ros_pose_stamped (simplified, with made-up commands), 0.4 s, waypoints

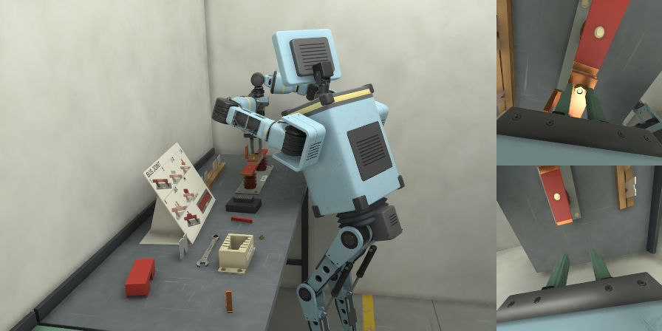R 612 -158 248, 1 1 -100, 86 52 1, 38. L 469 16 135, 0 0 -100, -80 -60 0, 26. Base. Camera -1003 1587 724, 67 -68 -29, -72 -69 -4
right_pose: {position: {x: 0.6119, y: -0.1580, z: 0.2476}, orientation: {x: 0.491, y: 0.871, z: 0.007, w: 0.002}}
right_gripper: {position: 0.0383}
left_pose: {position: {x: 0.4695, y: 0.0162, z: 0.1349}, orientation: {x: 0.894, y: -0.448, z: 0.002, w: 0.001}}
left_gripper: {position: 0.0255}
base: {forward: 0.0000, left: 0.0000, turn_left: 0.000}

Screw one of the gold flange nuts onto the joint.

right_pose: {position: {x: 0.6120, y: -0.1581, z: 0.2473}, orientation: {x: 0.491, y: 0.871, z: 0.007, w: 0.002}}
left_pose: {position: {x: 0.4699, y: 0.0161, z: 0.1361}, orientation: {x: 1.000, y: 0.010, z: 0.001, w: 0.002}}
base: {forward: 0.0000, left: 0.0001, turn_left: 0.000}
